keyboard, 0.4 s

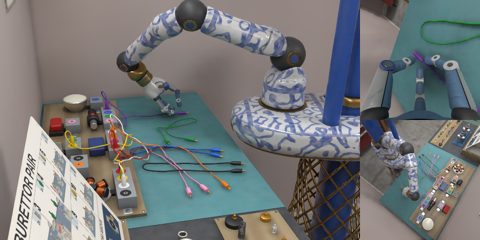R -17 626 1522, 66 74 14, -73 67 -15, 24, tips 0 -20 146, 18 10 147, -17 10 147. Base. Camera 1476, 0 41 91, 100 -1 0

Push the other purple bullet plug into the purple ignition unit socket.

> d11 f27 w3
